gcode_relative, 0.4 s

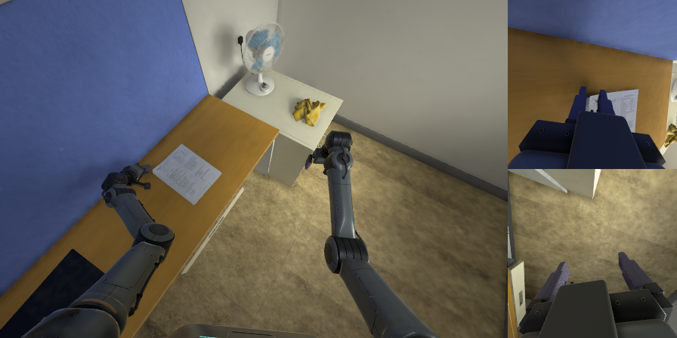R 584 -265 131, 0 0 -100, 0 -100 0, 94. L 550 574 41, 63 2 -77, 64 -58 51, 24. Base. Camera 220 4 867, 41 3 -91, 7 -100 0

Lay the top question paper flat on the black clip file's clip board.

T2 G91 G1 X1.5 Y-1.5 Z-2.0
